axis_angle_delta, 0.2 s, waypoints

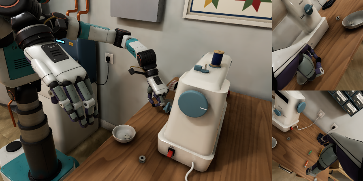R 583 -194 255, 0 0 -100, 100 0 0, 93, tips 15 -10 122, 21 103 119, 4 105 123, -13 105 119, -28 101 98. L 600 238 38, 0 0 -100, -92 40 0, 0, tips 18 -32 104, 18 -63 105, 7 -32 71, -8 -28 65, -17 -30 57. Camera 850 -409 470, -42 78 -46, 86 51 6

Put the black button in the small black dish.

right position: 0.1 -0.1 0.0
left position: 0.8 0.9 0.3; rotation: 0.00 0.00 1.00 7.5; gripper: 0.0; thumb: 0.0 -0.5 -0.3; index: 0.2 0.7 -0.3; middle: 0.0 0.0 0.0; ring: -0.1 0.0 -0.1; little: 0.1 0.0 0.0
